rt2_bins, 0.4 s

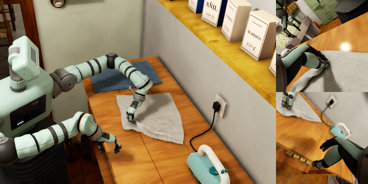R 548 110 954, 0 0 -100, 69 73 0, 46, tips 13 10 105, 18 69 105, 4 68 105. L 437 384 879, -1 1 -100, -20 98 1, 0, tips 12 -32 106, 20 -43 106, 1 -43 107. Camera 1198 -520 1924, -50 63 -59, 76 64 4

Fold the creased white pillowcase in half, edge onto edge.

0 128 128 128 128 128 128 111 128 128 128 128 128 128 128 128 128 138 104 145 141 134 156 253 128 128 128 128 128 128 128 128 128
